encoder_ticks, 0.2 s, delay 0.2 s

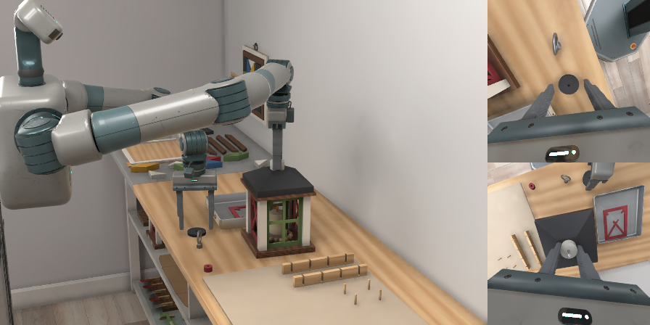R joints 102 10 -98 68 -77 89 77, 703 -12 249, 0 0 -100, 34 94 0, 40. L joints 76 34 -95 119 74 -85 -17, 490 119 30, 0 0 -100, -97 24 0, 76. Torso joints 724. Base. Camera 89 -1940 918, 25 92 -31, 97 -26 -1
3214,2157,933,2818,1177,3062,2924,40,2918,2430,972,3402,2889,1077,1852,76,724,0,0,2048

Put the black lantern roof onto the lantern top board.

3213,2157,932,2820,1177,3061,2925,61,2902,2432,964,3392,2869,1088,1845,76,724,0,0,2048
